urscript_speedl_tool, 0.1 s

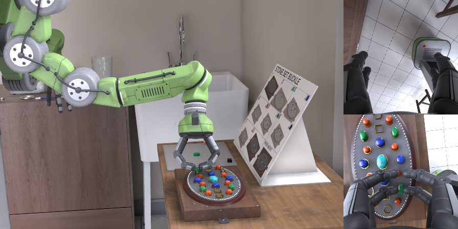R 47 485 1411, -1 91 -42, -100 -1 2, 7, tips 18 -12 131, 18 11 131, -18 12 131, -18 -12 131. L -458 455 2163, 0 100 0, 48 0 -88, 126, tips 18 74 147, 18 -74 147, -18 -74 147, -18 74 147. Base. Camera 541, -1 23 97, 100 4 0

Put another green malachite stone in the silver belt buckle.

speedl(in_tool([-0.007, 0.005, 0.026, 0.00, 0.00, 0.00]), a=5) # right
rq_move(241) # right
set_thumb([0.000, 0.000, 0.000]) # right
set_index([0.000, 0.000, 0.000]) # right
set_middle([0.000, 0.000, 0.000]) # right
set_ring([0.000, 0.000, 0.000]) # right
speedl(in_tool([0.000, 0.000, 0.000, 0.00, 0.00, 0.00]), a=5) # left
rq_move(0) # left
set_thumb([0.000, 0.000, 0.000]) # left
set_index([0.000, 0.000, 0.000]) # left
set_middle([0.000, 0.000, 0.000]) # left
set_ring([0.000, 0.000, 0.000]) # left
set_base([0.000, 0.000, 0.00])
